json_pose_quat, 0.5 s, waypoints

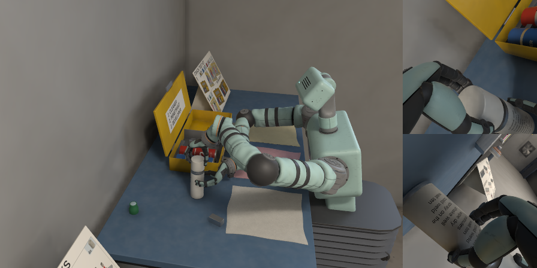R 551 129 87, 99 13 -10, -13 99 -1, 45, tips 13 12 104, 17 70 105, 4 70 106. L 559 127 166, 1 1 -100, -96 28 -1, 45, tips 13 -6 105, 18 -63 105, 4 -64 106. Base. Camera 353 1289 946, 14 -86 -49, -98 -17 2
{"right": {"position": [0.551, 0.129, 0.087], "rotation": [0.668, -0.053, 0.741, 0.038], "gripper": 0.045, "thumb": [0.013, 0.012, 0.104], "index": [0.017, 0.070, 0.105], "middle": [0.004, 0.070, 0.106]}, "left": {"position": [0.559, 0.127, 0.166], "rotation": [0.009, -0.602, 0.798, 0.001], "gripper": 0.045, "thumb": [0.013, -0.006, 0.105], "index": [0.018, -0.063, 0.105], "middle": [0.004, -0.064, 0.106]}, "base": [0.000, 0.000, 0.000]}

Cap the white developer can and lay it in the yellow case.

{"right": {"gripper": 0.031, "thumb": [0.017, 0.045, 0.094], "index": [0.017, 0.047, 0.101], "middle": [0.003, 0.058, 0.103]}, "left": {"position": [0.560, 0.127, 0.158], "gripper": 0.029, "thumb": [0.014, -0.021, 0.104], "index": [0.017, -0.053, 0.103], "middle": [0.004, -0.059, 0.105]}}
